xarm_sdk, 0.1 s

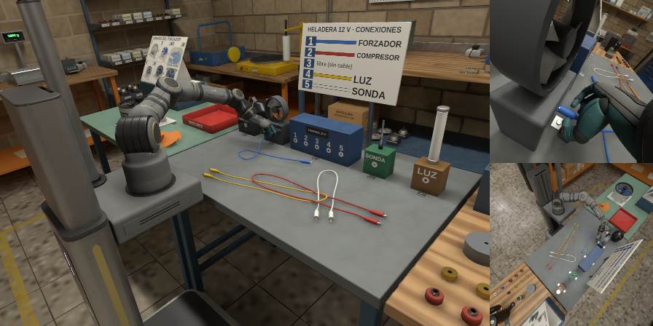R 635 49 38, 38 -3 -92, -5 -100 1, 14, tips 14 21 91, 14 57 92, 5 37 58. Base. Camera -281 -838 573, 58 68 -46, 73 -68 -9
arm.set_servo_cartesian([635.4, 49.3, 38.4, 179.3, -22.5, -2.8])
arm.set_gripper_position(143)
arm.move_thumb(13.7, 21.0, 90.6)
arm.move_index(14.2, 57.4, 91.6)
arm.move_middle(5.4, 36.9, 58.2)
base.move(0.0, 0.0, 0.0)

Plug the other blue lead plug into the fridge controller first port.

arm.set_servo_cartesian([626.1, 45.1, 56.9, 179.2, -22.5, -3.3])
arm.set_gripper_position(137)
arm.move_thumb(13.7, 21.4, 90.7)
arm.move_index(14.2, 56.4, 91.6)
arm.move_middle(5.4, 37.1, 62.0)
base.move(0.2, 0.0, 0.0)
